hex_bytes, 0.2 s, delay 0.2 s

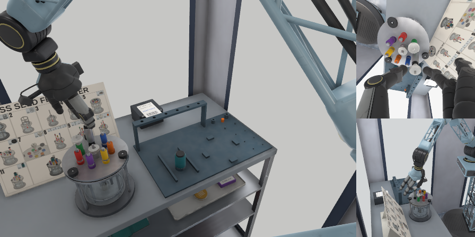R -281 404 580, 17 97 17, -71 0 71, 39, tips 0 -33 176, 30 103 173, 0 29 178, -30 103 173. Camera 690, -1 58 82, 100 1 0

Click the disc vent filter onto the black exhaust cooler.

7E77FF7997F985A803B8F80080080080082D7DD8008008008008347D8
